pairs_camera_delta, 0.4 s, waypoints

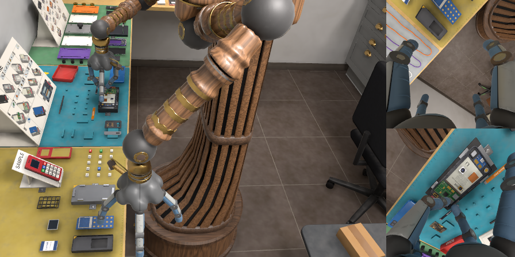R -420 -205 1834, -8 78 62, -99 0 -13, 9, tips 0 -14 179, 146 0 157, -1 15 179, -146 0 157. L -151 257 1103, -8 76 64, -9 -65 75, 195, tips 0 110 179, 110 0 179, 0 -110 179, -110 0 179. Base. Camera 1937, 9 -76 -64

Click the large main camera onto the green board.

R: position x=+3 y=-24 z=-20 grip=-1 thumb thumb_x=+0 thumb_y=-1 thumb_z=+1 index index_x=+0 index_y=+0 index_z=+0 middle middle_x=+0 middle_y=-1 middle_z=+0 ring ring_x=+0 ring_y=+0 ring_z=+0 | L: position x=+0 y=+0 z=+0 rotation rx=+0.0 ry=-0.1 rz=+0.0 | base forward=+0 left=+0 turn_left=+0.0
